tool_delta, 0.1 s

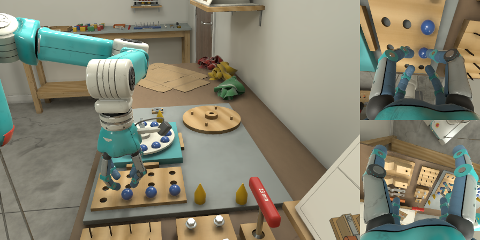R -269 105 201, 0 100 0, 40 0 92, 126, tips 0 -73 123, 72 0 123, 0 72 123, -72 0 123. L -121 360 456, 0 100 0, 83 0 -55, 32, tips 0 23 123, 23 0 123, 0 -23 123, -23 0 123. Base. Camera 425, -1 45 89, 100 2 0

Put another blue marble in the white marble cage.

R500500500 L495506527499501509500t500500500i499500500m500500500r500500500 B500500500
